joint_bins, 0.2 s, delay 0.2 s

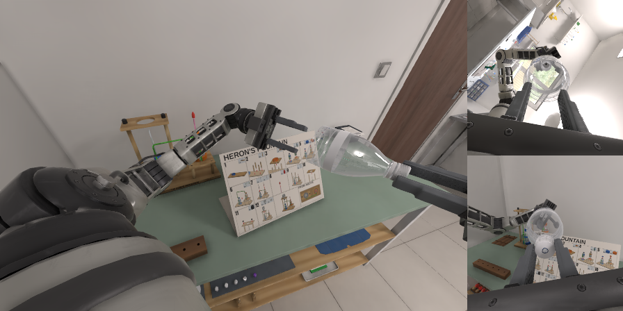R joints 39 22 -23 104 106 -65 -60, 441 4 398, 0 100 -3, 97 0 25, 29. L joints 31 47 -11 93 139 -80 55, 439 195 390, 0 -100 3, 51 2 86, 42. Torso joints 472. Base. Head 45 36. Camera 102 62 581, 57 57 -58, 71 -71 0

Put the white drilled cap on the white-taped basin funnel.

128 128 128 128 128 128 128 45 129 122 124 136 122 140 131 97 128 128 128 128 128 128
